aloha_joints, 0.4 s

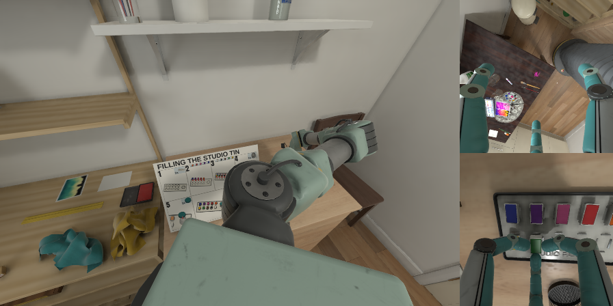R joints 95 133 -132 73 -90 56 -77, -87 -718 23, 10 -3 -99, -99 5 -10, 19, tips 0 -19 133, 15 9 132, -14 7 132. L joints -11 141 10 101 -68 92 -103, 398 389 466, 0 0 -100, 0 -100 0, 142, tips 0 82 147, 71 -41 147, -71 -41 147. Torso joints 441. Base. Head -74 42. Camera 44 -82 684, 20 -71 -67, -96 -27 0
[-0.196, 2.464, 0.174, 1.755, -1.192, 1.607, -1.793, 1.00, 0.000, 0.082, 0.147, 0.071, -0.041, 0.147, -0.071, -0.041, 0.147, 1.657, 2.319, -2.311, 1.272, -1.573, 0.974, -1.350, 0.13, 0.000, -0.019, 0.133, 0.015, 0.009, 0.132, -0.014, 0.007, 0.132, 0.441, 0.000, 0.000, 0.000, -1.300, 0.734]

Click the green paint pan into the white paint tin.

[-0.195, 2.464, 0.174, 1.755, -1.192, 1.607, -1.793, 1.00, 0.000, 0.082, 0.147, 0.071, -0.041, 0.147, -0.071, -0.041, 0.147, 1.660, 2.321, -2.318, 1.278, -1.578, 0.967, -1.333, 0.03, 0.000, -0.010, 0.127, 0.009, 0.001, 0.126, -0.011, 0.005, 0.130, 0.441, 0.000, 0.000, 0.000, -1.299, 0.734]
